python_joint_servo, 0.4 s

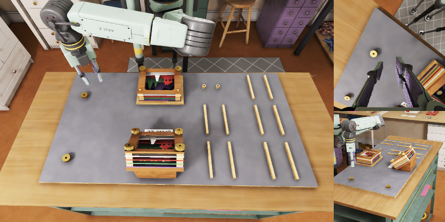R joints -8 113 71 112 61 98 50, 462 -330 965, 0 1 -100, -34 94 1, 33. Torso joints 578. Base. Camera 997 -160 1508, -52 10 -85, 22 98 -2
arm.servo_j([-0.139, 1.973, 1.241, 1.959, 1.068, 1.705, 0.877])
arm.gripper.move(0.033)
torso.move(0.578)
base.move(0.000, 0.000, 0.000)

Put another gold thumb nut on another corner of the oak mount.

arm.servo_j([0.014, 1.921, 1.349, 1.845, 1.169, 1.676, 0.441])
